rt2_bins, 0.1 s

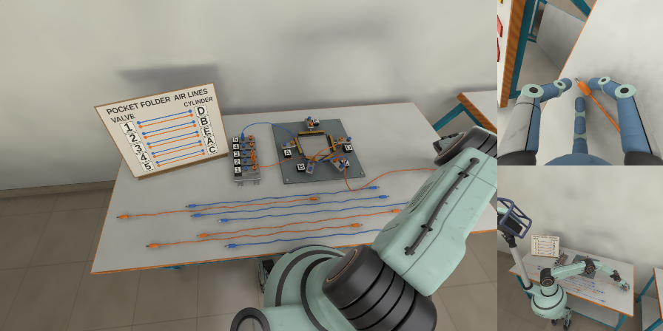R 369 -716 825, 0 -71 -71, 0 71 -71, 31, tips 0 -24 147, 21 12 147, -21 12 147. Base. Head -5 60. Camera 35 204 1551, 50 -4 -87, -9 -100 0

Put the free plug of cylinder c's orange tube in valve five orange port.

0 128 128 126 128 128 128 231 128 126 128 131 130 128 125 129 128 128 128 128 128 128
